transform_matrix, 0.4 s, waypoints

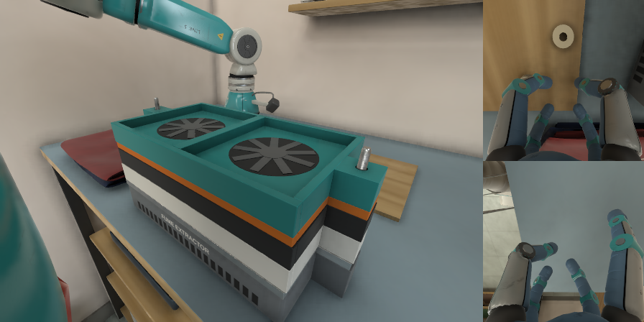R 398 -115 229, 0 0 -100, 80 -61 0, 20, tips 0 -20 123, 75 0 122, 0 14 124, -32 0 123. L 492 447 36, -1 0 -100, -63 -78 0, 43, tips 0 28 123, 29 0 123, 0 -28 123, -28 0 123. Base. Head 47 27. Camera 139 67 248, 61 65 -45, 73 -68 0
right matrix: 0.606 0.796 0.003 0.398 0.796 -0.606 0.002 -0.115 0.004 0.001 -1.000 0.229; gripper: 0.020; thumb: 0.000 -0.020 0.123; index: 0.075 0.000 0.122; middle: 0.000 0.014 0.124; ring: -0.032 0.000 0.123
left matrix: 0.776 -0.631 -0.005 0.492 -0.631 -0.776 0.002 0.447 -0.005 0.002 -1.000 0.036; gripper: 0.043; thumb: 0.000 0.028 0.123; index: 0.029 0.000 0.123; middle: 0.000 -0.028 0.123; ring: -0.028 0.000 0.123
base: 0.000 0.000 0.000
head: 0.820 0.470

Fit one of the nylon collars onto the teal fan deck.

right gripper: 0.021; middle: 0.000 0.014 0.123
left matrix: 0.776 -0.630 -0.005 0.543 -0.630 -0.776 0.002 0.441 -0.005 0.002 -1.000 0.034; index: 0.028 0.000 0.123; ring: -0.029 0.000 0.123
base: 0.000 0.000 0.001
head: 0.817 0.471
